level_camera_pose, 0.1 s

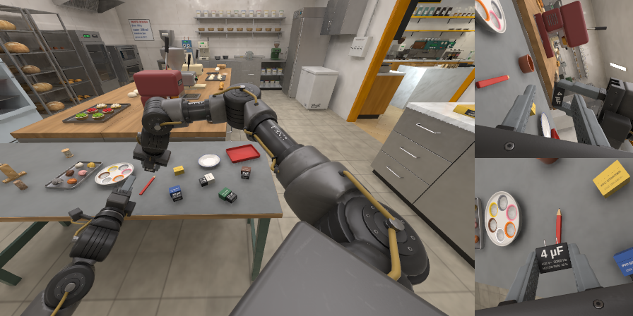R -346 409 506, -47 82 33, 88 45 14, 37. L -380 413 409, -12 0 99, 50 -86 6, 46. Camera 1391, 0 59 81, 100 0 0
R413602376453582533588545514037 L405603352488500599550414506046

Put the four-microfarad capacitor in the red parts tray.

R426603387457584534590540517000 L405603354
